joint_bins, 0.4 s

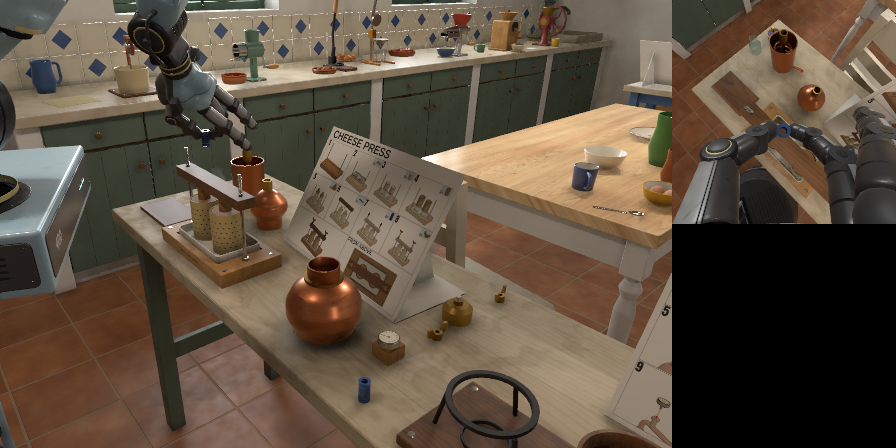R joints 10 38 74 139 71 -28 -5, 383 461 279, 24 50 -83, 90 -43 0, 12, tips 0 -20 176, 30 99 175, 0 16 178, -30 99 175. Torso joints 585. Camera 336 -713 580, 26 87 -42, 96 -28 0

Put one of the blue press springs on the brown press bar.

101 136 127 125 124 115 140 0 128 128 128 128 128 128 128 128 128 128 128 128 128
